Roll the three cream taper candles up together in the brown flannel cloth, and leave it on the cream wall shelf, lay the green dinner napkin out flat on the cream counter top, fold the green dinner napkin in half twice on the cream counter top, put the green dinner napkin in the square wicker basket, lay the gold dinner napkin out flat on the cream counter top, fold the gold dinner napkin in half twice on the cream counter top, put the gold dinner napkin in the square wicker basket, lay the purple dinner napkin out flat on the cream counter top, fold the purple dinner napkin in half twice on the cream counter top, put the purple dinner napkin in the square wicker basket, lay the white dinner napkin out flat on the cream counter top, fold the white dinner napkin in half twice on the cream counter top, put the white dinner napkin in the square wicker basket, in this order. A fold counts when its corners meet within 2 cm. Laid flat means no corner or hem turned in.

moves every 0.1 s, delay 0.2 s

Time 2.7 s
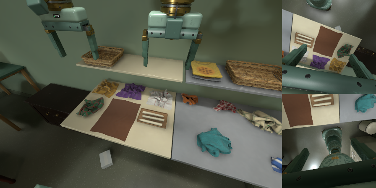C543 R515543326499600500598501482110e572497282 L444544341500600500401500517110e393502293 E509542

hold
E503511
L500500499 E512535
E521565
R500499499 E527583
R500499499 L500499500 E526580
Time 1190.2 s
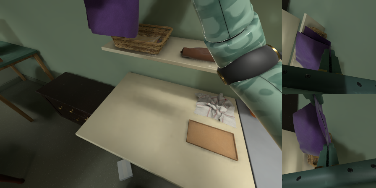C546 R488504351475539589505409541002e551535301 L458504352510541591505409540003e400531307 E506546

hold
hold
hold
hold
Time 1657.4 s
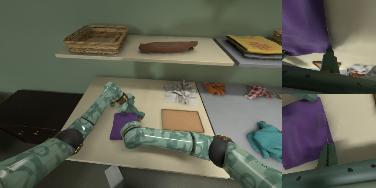C546 R492647316504591541599500489002e560598279 L492648348560578486532493594000e432602289 E506546

L500501500
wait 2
R503502500499500500510
R505502500498500500518
R506501500
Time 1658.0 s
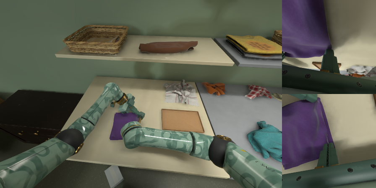C546 R492647316504591541599500489002e560598279 L492648348560578486532493594000e433602289 E506546

R506499499498501500510
R506498499
R506498499498500500500
R504499499496500500500
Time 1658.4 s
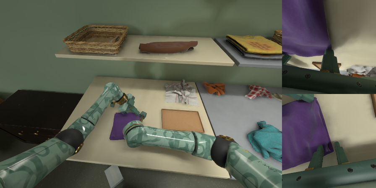C546 R495648316504592539599500488030e562598278 L492648348560578486532493594000e432602289 E506546

R502499499494500500504
R500499499492500501500
R501500498492500501500
R501500498492500501500
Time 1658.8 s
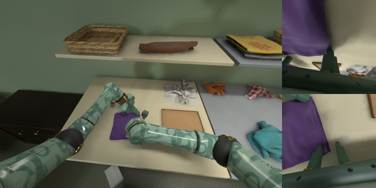C546 R496647315504594533599500488034e563598279 L492648348560578486532493594000e432602289 E506546

R501500498492500501500
R502500498493500500500
R503500498495500500503
R504500498496500501500
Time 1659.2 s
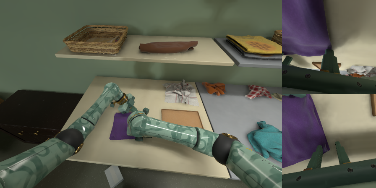C546 R497647314502598522599500488034e563597280 L492648348560578486532493594000e432602289 E506546

R505500498496500501500
R505500498497500500500
R505501498497500500500
R504501498497500500500
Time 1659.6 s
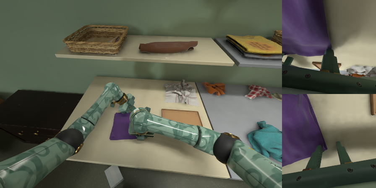C546 R498647314502599515599500488037e565596280 L492648348560578486532493594000e432602289 E506546

R503501498497500500500
hold
R501501500
R501503500
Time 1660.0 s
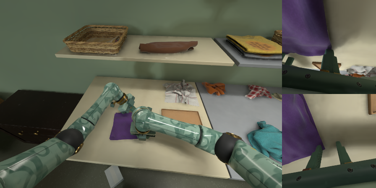C546 R500648313501599511599500488037e566596280 L492648348560578486532493594000e432602289 E506546

hold
R500502500
R500502500
hold
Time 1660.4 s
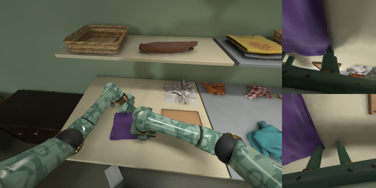C546 R500648313501599510599500488037e566596280 L492648348560578486532493594000e432602289 E506546

hold
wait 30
R500499499 L500498500
R500497499 L500496500
R500493500 L500492500
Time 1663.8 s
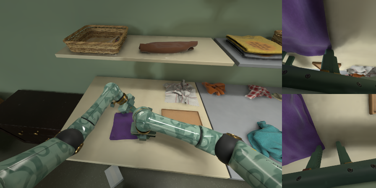C546 R500649313501599510599500488037e566596280 L492648348560578486532493594000e432602289 E506546

R500490500 L500488499
R500488500 L499487499
R500488499 L499488499
R500488499 L499490499500500501500
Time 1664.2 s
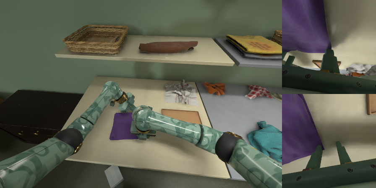C546 R500646313501599510599500488037e566595280 L492645348560579486532493595000e432602289 E506546

R500490500500499500497 L498492498500499501500
R500492500500498500497 L496494497500499502500
R500495500501497500500 L493495495500499502500
R500497500502494500500 L490494494501498503500
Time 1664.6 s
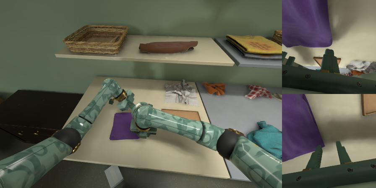C546 R500641313501599510599500489037e567593282 L491641347560579486531493595000e430602289 E506546

R499498500502491501496 L487495492501498503500
R498497501502489501500 L485496491501498503500
R498498502503488501497 L483496490501497504500
R498498502504487501500 L483496489501497504500
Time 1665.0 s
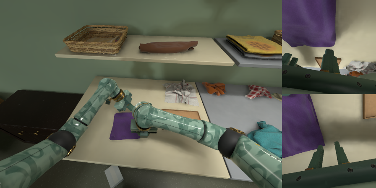C546 R500640313500599513600501497030e568593282 L487639345557582489529493595000e425603287 E506546

R498498502504485501500 L483496488501498504500e485505489
R497498503503484501500 L483497488501498504500e486504489
R496498503503484501495 L483498489501498504500
R496498503504483501500 L484498489501498504500
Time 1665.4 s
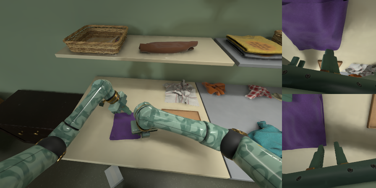C546 R499639314496598517598501518027e569593282 L479637340552585493526492596000e418605282 E506546

R497498502505483501500 L486499488501498503500
R497498503505482501500 L488500489501498503500
R496498503504482502495 L489500489501498503500
R495498503504482502500 L490500489501498503500
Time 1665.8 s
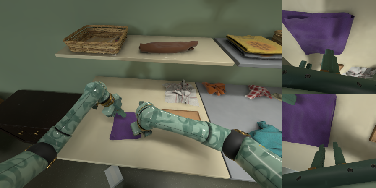C546 R498638315490597521591501542022e571593281 L472636336547588497523491597000e411605278 E506546

R496498503504481501500 L490501488500498503500
R496499503505481501500 L490501488500498503500
R496499503505482502495 L490501487501498503500
R496498502504482502500 L490500487501498503500e491502488
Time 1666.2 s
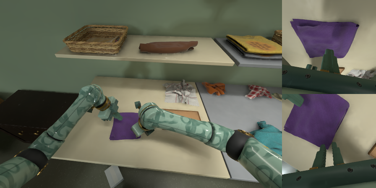C546 R496637317482596523576499565017e573593281 L468636331543590500520491598000e406606274 E506546

R496498502504482501500 L491500486500498503500
R497499502504483501500 L491501487500497503500
R497499502504483501496 L491501487501498503500
R497499501504484501500 L492501488501498502500
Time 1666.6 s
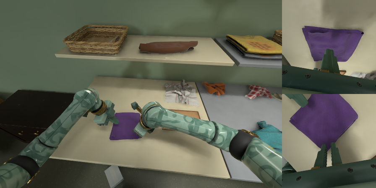C546 R494637318474594523555495583012e576592281 L463636325539592502517491598000e401606269 E506546

R497499501504485501500 L493500489500498502500
R497499501503486502500 L494501490500498502500
R498499501503487501494 L495501492501498502500
R499499501503488501500 L496500493501499502500
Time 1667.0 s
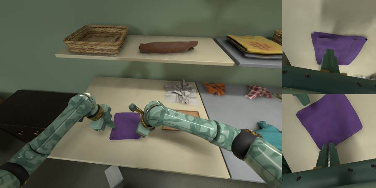C546 R493637319467592521533491594005e577591281 L460637320536593504514490599000e397606264 E506546

R499499500503490501500 L496500495500499502500
R499499500502493501500 L498500497500499502500
R499499500501495500500 L499500499
hold
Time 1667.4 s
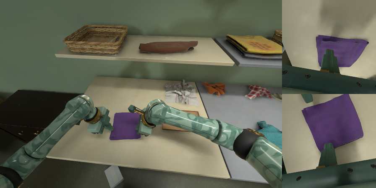C546 R492636320462591519516487598000e579591281 L458637318533594506512489599000e395605262 E506546

hold
R500500499
hold
L500500499
L500501499499500503500
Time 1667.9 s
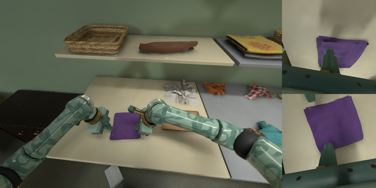C546 R492636320461591518512486598000e579590281 L458637317532595506512489599000e394605262 E506546

L500503499498500506500
L501505499497499508500e508500511
L502507498497499510500
L502507498497500510500
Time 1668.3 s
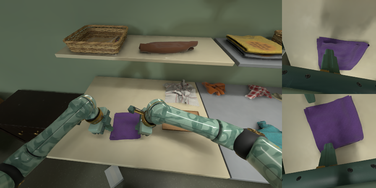C546 R492636320461591518512486598000e579591281 L458638317526596505512492599000e395605264 E506546

L502508498497500510500
L501508498498500509500
L500508499498499507500
L500508499
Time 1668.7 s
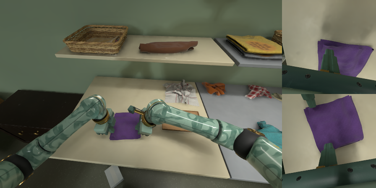C546 R492636320461591518512486598000e579591281 L458642316512599501512498599000e399604269 E506546

L500508498499500501500
L500508498
L500508499
L500507499
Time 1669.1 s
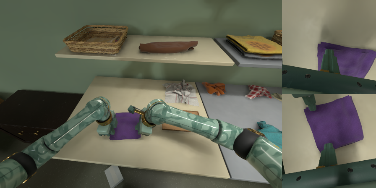C546 R492636320461591518512486598000e579591281 L458646316507600499511500599000e401605271 E506546

L500505499
L500502498
L499500498
L498499497
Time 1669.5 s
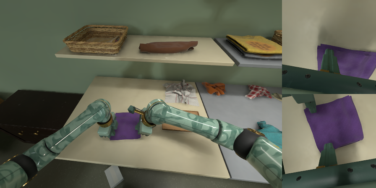C546 R492636320461591518512486598000e579591281 L458649316507600499511501599000e402606269 E506546

L498499496
L499500496
L499500496
L498500496
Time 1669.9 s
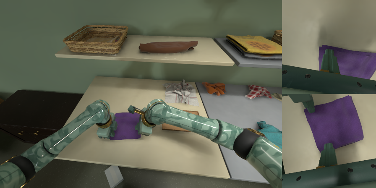C546 R492636320461591518512486598000e579591281 L458648314507600499511500599000e401606268 E506546

L498499496
L499499497e501502496
hold
L500500499
